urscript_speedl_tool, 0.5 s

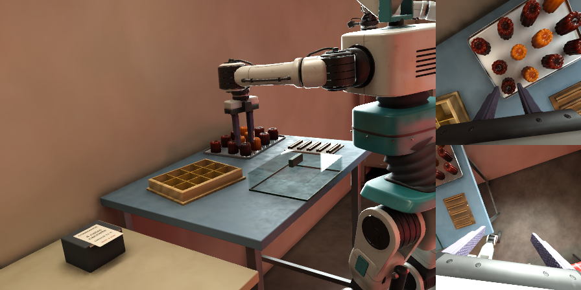R 589 252 1707, 0 100 0, 89 0 45, 128. L 60 446 1566, 0 100 0, 84 0 54, 49. Base. Camera 508, -3 28 96, 99 10 0

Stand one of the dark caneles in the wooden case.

speedl(in_tool([0.000, 0.000, 0.000, 0.00, 0.00, 0.00]), a=5) # right
rq_move(0) # right
speedl(in_tool([0.003, 0.000, 0.019, 0.00, -0.01, -0.18]), a=5) # left
rq_move(171) # left
set_base([0.000, 0.000, 0.000])
